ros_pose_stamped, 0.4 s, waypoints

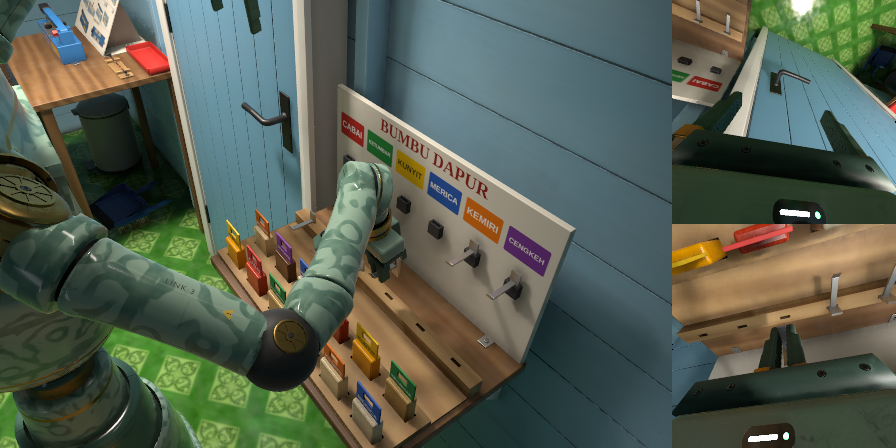R 540 -283 115, 22 0 -98, 1 100 0, 9. L 522 164 445, 18 14 -97, -16 98 11, 110. Base. Camera 98 -777 780, 44 63 -64, 82 -57 0
right_pose: {position: {x: 0.5398, y: -0.2835, z: 0.1148}, orientation: {x: 0.004, y: 0.994, z: 0.001, w: 0.111}}
right_gripper: {position: 0.0088}
left_pose: {position: {x: 0.5215, y: 0.1638, z: 0.4452}, orientation: {x: -0.075, y: 0.990, z: 0.064, w: 0.096}}
left_gripper: {position: 0.1100}
base: {forward: 0.0000, left: 0.0000, turn_left: 0.000}

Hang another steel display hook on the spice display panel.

right_pose: {position: {x: 0.5954, y: -0.2829, z: 0.1918}, orientation: {x: 0.004, y: 0.994, z: 0.001, w: 0.109}}
right_gripper: {position: 0.0000}
left_pose: {position: {x: 0.5219, y: 0.1639, z: 0.4450}, orientation: {x: -0.075, y: 0.991, z: 0.064, w: 0.096}}
base: {forward: 0.0002, left: 0.0000, turn_left: 0.000}
